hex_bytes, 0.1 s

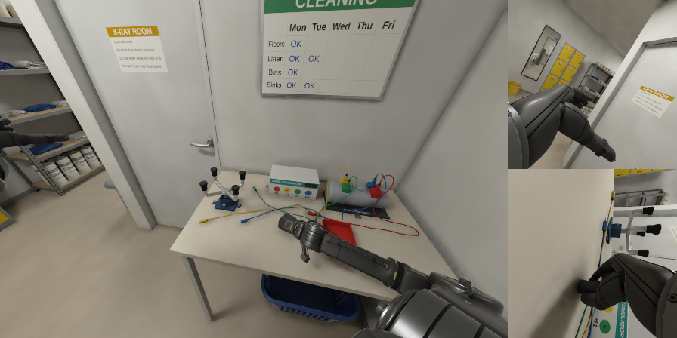R 146 583 465, 31 70 65, -90 0 44, 10, tips 12 24 105, 12 57 105, 6 37 55, -8 35 49, -18 34 44. L -401 110 293, 2 18 98, 97 23 -6, 81, tips 13 10 103, 18 -89 104, 3 -89 105, -11 -90 102, -24 -88 86. Base. Head -28 33. Camera 604, 0 55 84, 100 0 0

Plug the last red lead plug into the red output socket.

800800800800800800DE68007E380080181A800800800800800800800800800800800800800800800800000800800800800800800800800800800800800800800800800800800800800
